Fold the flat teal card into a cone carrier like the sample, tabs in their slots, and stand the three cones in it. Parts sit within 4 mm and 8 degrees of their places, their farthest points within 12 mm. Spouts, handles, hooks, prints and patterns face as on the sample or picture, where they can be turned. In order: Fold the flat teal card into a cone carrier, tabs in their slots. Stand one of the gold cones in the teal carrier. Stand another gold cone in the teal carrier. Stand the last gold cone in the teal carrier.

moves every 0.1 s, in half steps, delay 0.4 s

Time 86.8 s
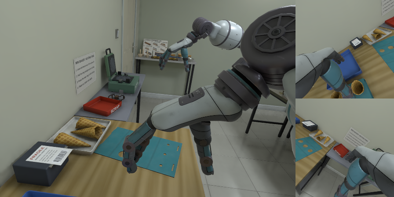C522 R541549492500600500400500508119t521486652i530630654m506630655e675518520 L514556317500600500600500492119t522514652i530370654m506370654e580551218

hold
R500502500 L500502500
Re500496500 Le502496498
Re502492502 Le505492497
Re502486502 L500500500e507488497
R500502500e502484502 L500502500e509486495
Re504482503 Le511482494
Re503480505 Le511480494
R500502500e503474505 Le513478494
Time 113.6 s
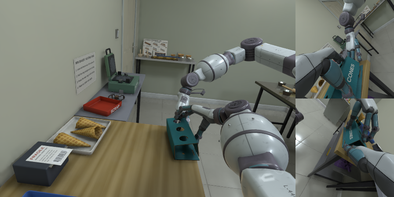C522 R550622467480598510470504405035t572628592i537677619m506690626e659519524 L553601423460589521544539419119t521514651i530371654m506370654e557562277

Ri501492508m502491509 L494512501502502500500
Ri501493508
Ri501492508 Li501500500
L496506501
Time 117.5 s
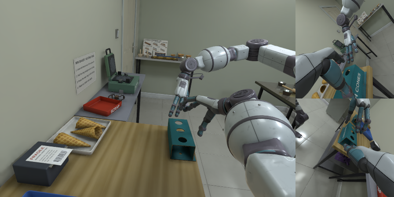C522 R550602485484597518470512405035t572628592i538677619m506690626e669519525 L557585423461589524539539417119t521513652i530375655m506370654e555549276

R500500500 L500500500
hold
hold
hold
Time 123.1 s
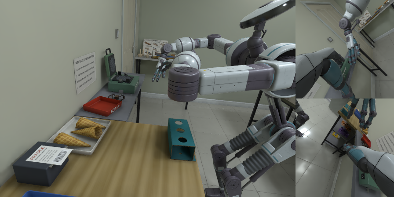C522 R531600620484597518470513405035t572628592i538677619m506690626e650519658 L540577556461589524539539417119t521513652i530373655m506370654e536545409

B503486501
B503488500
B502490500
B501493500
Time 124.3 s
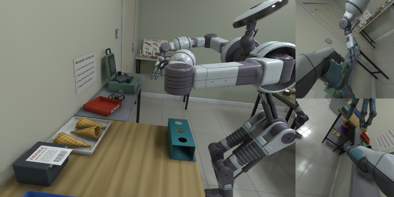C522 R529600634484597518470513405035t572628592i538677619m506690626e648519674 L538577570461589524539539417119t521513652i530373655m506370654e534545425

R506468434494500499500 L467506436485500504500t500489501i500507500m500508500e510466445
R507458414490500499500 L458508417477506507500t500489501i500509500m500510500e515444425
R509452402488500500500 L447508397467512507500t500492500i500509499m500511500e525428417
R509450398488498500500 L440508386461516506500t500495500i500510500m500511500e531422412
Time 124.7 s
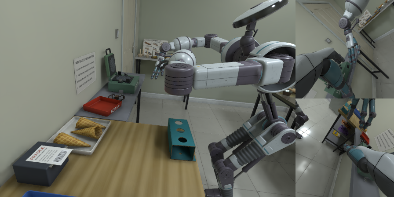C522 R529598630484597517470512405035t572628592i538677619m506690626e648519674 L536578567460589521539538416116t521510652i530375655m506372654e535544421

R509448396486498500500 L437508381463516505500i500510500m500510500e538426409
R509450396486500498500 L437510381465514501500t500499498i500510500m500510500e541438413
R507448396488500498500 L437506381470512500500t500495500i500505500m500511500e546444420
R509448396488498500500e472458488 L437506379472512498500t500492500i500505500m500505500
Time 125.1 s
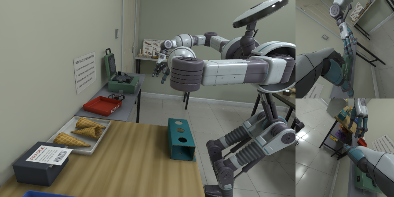C522 R531589611484598510470505405035t572628592i538677619m506690626e645514673 L525580546456590505531520407090t521497655i530388654m506386654e539531405

R509450396486498500500 L437510377476510496500t500490500i500504500m500504500
R511454399486500498500 L437514377479510493500t500498500i500502500m500501500e549482430
R507444398488500500500 L435502381482510495500t501491500i500508500m500506500e550480435
R509450396488500500500 L435508377485508494500t500498500i500501500m500501500e550492437
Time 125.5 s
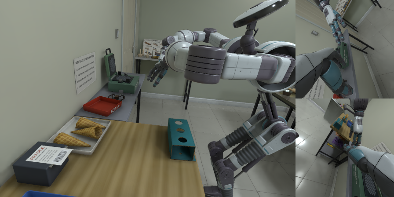C522 R532579591485599503470499405035t572628592i538677619m506690626e641508671 L513581524455589491522502403077t521494653i530396655m506397654e546522391

R509450396486498500500 L436510375489508492500m500501500e549504441
R509450396486498498500 L436510375493508493500t499500500m500498500e549510445
R507452396486500498500 L435512377495508493500t500499500e546512448
R507452396486500500500 L435510377497508495500i500499500e543518456
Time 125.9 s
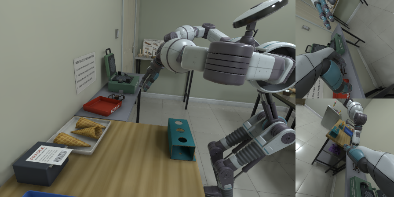C522 R535567567485599494470490405035t572628592i538677619m506690626e632496666 L498584495457588482514486402062t522485653i530403655m506401654e559517373

R509450396486498500500 L436510375501510496500e543524458
R509450396486498500500 L436514375504510499500e542526460
R507452396484500500500 L436516375506510501500e535528469
R507454396482500499500 L436518375508512503500e532530472
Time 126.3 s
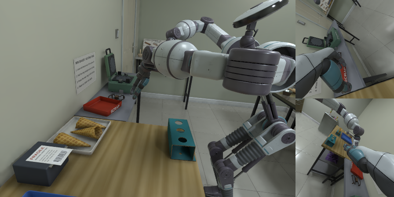C522 R536558547486598486470483406035t572628592i538677619m506690626e625487661 L487586472460590481508483402064t521485653i530401655m506400654e567519364

R507456402482500499500 L434520375513514508500e532534474
R507466410480498499500 L435530377514516512500e525542480
R506478430480498499500 L442532390515520520500e525546481
R503492456484500500500 L449532409515522524500
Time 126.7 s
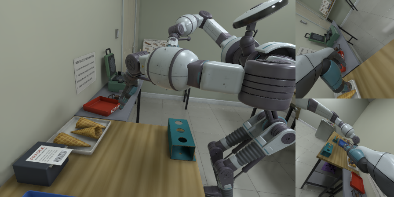C522 R538547525487596477471474408035t572628592i538677619m506690626e616477653 L473588447460591488500486401064t521485653i530400655m506400654e576525356

R501498480490500501500 L460530441509516520500
L474528470504508513500
L487518490
L496506497499500504500
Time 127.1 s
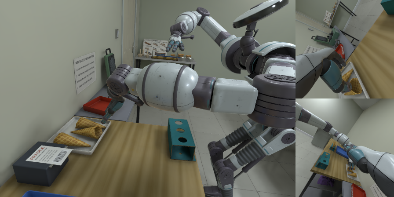C522 R540541507488593465471463412035t572628592i538677619m506690626e607473646 L460594423450587504487498401064t521485653i530400655m506400654e581533352

hold
hold
hold
hold
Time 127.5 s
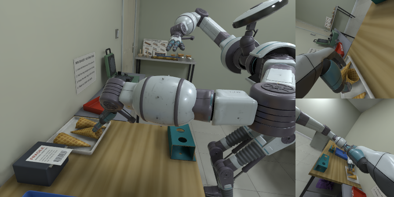C522 R540541506488592462471460413035t572628592i538677619m506690626e605474646 L455598417444582511482500402064t521485653i530400655m506400654e582539351

L491512503
L483526504500502500500
L477536505
L475538504e473512520
L475534504
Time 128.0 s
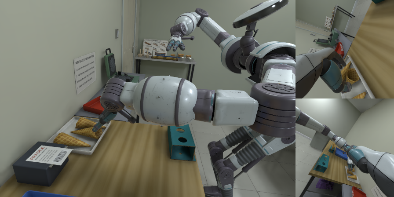C522 R540541506488592462471460413035t572628592i538677619m506690626e605475646 L455598417444582510482500402064t521485653i530400655m506400654e582539351

L479528505
L485524504
L490520502
L494512501
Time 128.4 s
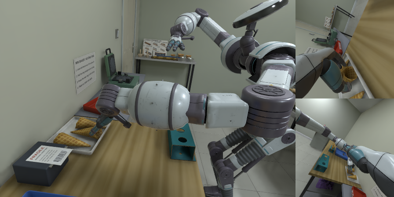C522 R540541506487592462471460413035t572628592i538677619m506690626e605475646 L451605418444582511481500402064t521485653i530400655m506400654e578542355

L496504499
hold
hold
hold
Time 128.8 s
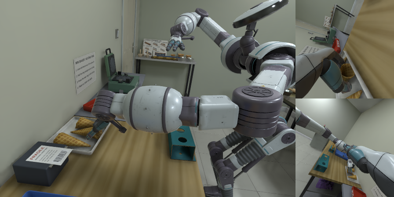C522 R540541506487592462471460413035t572628592i538677619m506690626e605474646 L447611419444582511481500402064t521485653i530400655m506400654e574545358

hold
Lt500496500i500504500m500503500
Lt500493500i500507500m500507500
Lt500490500i500510500m500510500
Lt500489500i500510500m500511500
Lt500491500i500505500m500505500
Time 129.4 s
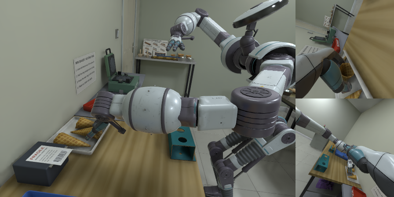C522 R540541506488592462471460413035t572628592i538677619m506690626e605475646 L447611419444582511481500402064t521484653i530400655m506400654e574545358

Lt500503500i500500499m500505500
Lt500499499i500504499m500499500
Lt501497499m500500499
Lt501495499m500499500
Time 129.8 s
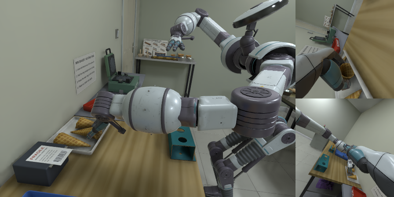C522 R540541506488592462471460413035t572628592i538677619m506690626e605475646 L447611419444582511481500402044t521475654i530409655m506412654e574545358

Lt501495499i500504500m500501500
hold
hold
hold
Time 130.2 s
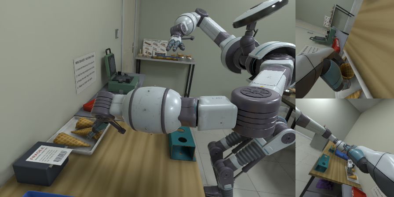C522 R540541506488592462471460413035t572628592i538677619m506690626e605475646 L447611419444582511481500402044t521476653i530410654m506412654e574545358

hold
L500482500
L500462500500500498500
L504434501503496496500e501470494
L510418501505492491500e510460489
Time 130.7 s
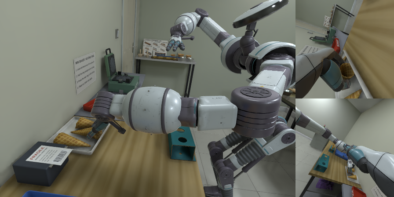C522 R540541506488592462471460413035t572628592i538677619m506690626e605475646 L447611419444582511481500402043t521475653i530410655m506413654e574545358

L528414504511482479500e519458483
L547426507517474468500e526464478
L566430508522468463500e541466468
L581436510524466459500e554472462
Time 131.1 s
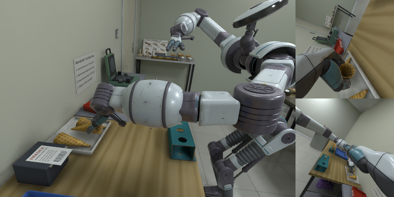C522 R540541506488592462471460413035t572628592i538677619m506690626e605474646 L447599419446583511484502401043t522475653i530410655m506413654e575539357

L595440512524466459500e565474457
L607444514522466461500e578478453
L613448513522466461500e584484454
L619452514522468461500e590490455
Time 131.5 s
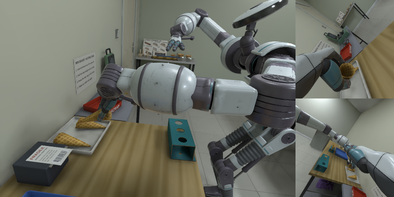C522 R540541506488592462471460413035t572628592i538677619m506690626e605475646 L461584421466593513508517402043t522475653i530410655m506413654e583532350

L621456514522470463500e595496458
L623464514522470463500e595502462
L624466512524468461500
L624470512524468461500
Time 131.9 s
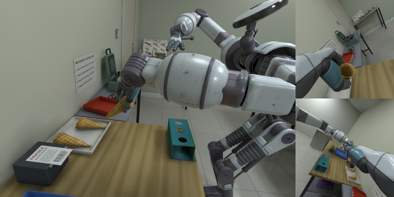C522 R540541506488592462471460413035t572628592i538677619m506690626e605475646 L482574423485597521534524409043t522475653i530410655m506413654e596529343

L620476512524468461500
L614482511524466459500
L604490509522466459500
L590494507522468459500
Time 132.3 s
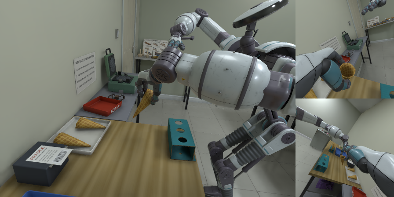C522 R540541506488592462471460413035t572628592i538677619m506690626e605475646 L509567427505594534561525424043t522475653i530410655m506413654e616529335

L570502506522470463500
Re500496498 L552510504519474466500e563514497
L534514501514480476500
L520514501508486485500
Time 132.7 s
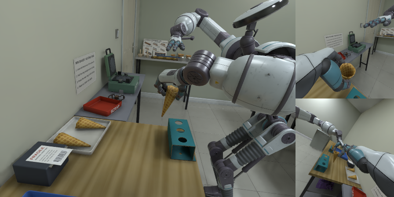C522 R540541506488592462471460413035t572628592i538677619m506690626e605475646 L534562430521582554585513448043t522475653i530410655m506413654e642532330

L510512501505494493500
L502504500
hold
hold
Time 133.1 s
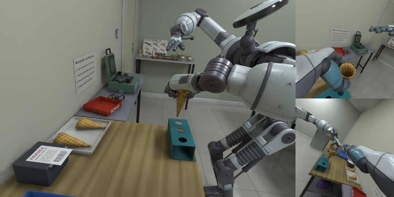C522 R540541506488592462471460413035t572628592i538677619m506690626e605474646 L543564431525571565593501463043t522475653i530410655m506413654e653534330

hold
hold
hold
L500516500498500498500
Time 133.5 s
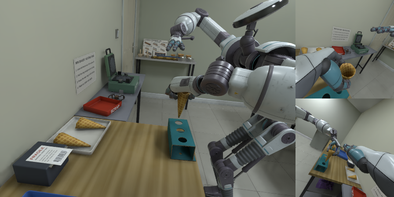C522 R540541506488592462471460413035t572628592i538677619m506690626e605474646 L543565431526570566593501464043t522475653i530410655m506413654e653534330

L502536500496500497500
L504554499494500499500
L504562499494500499500
L504564501
L502558500498500500500
L500550500
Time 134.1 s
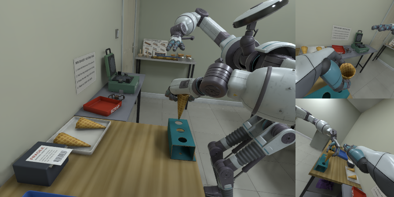C522 R540541506487592462471460413035t572628592i538677619m506690626e605474646 L543568431526571565593499463043t522475653i530410655m506413654e653534330

L500542500498500500500
L500528500
L500518500
L500514500
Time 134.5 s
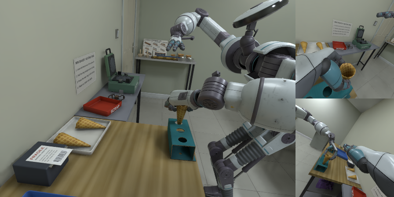C522 R540541506487592462471460413035t572628592i538677619m506690626e605474646 L544581431527572564593498463043t522475653i530410655m506413654e652534330

L500512500
L500508500
hold
hold
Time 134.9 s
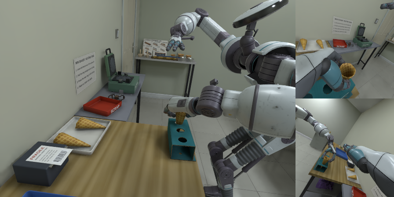C522 R540541506488592462471460413035t572628592i538677619m506690626e605474646 L544588431527573563593497463043t522475653i530410655m506413654e651533330

hold
hold
Lt500497500
Lt500499500i500501500
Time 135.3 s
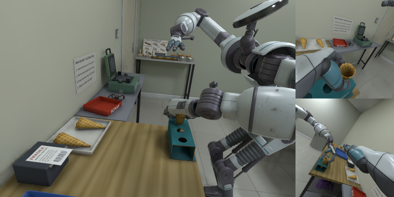C522 R540541506488592462471460413035t572628592i538677619m506690626e605474646 L544589431527573563593497463043t522475653i530410655m506413654e651533330

Lt500501500i500499500
Lm500499500
Lt500501500i500499500m500498500
Lt500501500i500499500
Lt500503500i500497500m500496500
Lt500506500i500493500m500491500
Lt500508500i500492500m500490500
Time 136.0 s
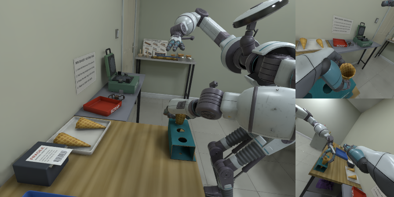C522 R540541506488592462471460413035t572628592i538677619m506690626e605474646 L544589431527573563593497463045t521477653i530409655m506413654e651533330

Lt500505500
Lt500502500m500496500
hold
hold
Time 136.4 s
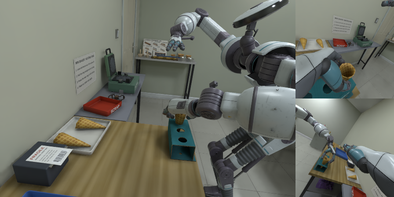C522 R540541506488592462471460413035t572628592i538677619m506690626e605474646 L544589431527573563593497463059t521482653i530402655m506404654e651533330

hold
L498498498
L496486487
L489472476500498500500
L478454460500496498500e510504498
L463444452497490493500e498504500
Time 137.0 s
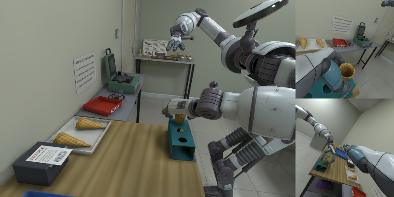C522 R540541506488592462471460413035t572628592i538677619m506690626e605474646 L544589431527573563593497463064t521484653i530400655m506400654e651533330

L433450460493480481500e456496499
L403462475489472466500e407488502
L378480492484466457500
R496502501 L364490502482464459500
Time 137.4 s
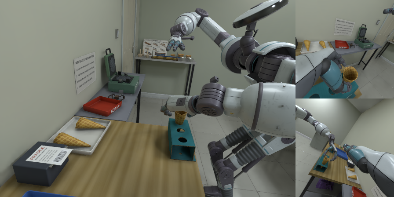C522 R540541506488592462471460413035t572628592i538677619m506690626e605475646 L540581424526573563594495467064t521484653i530400655m506400654e652534330

L361498512479462463500
L362504516477460466500e346478542
L366510520476456470500e351470552
L365512522474454474500e355466563
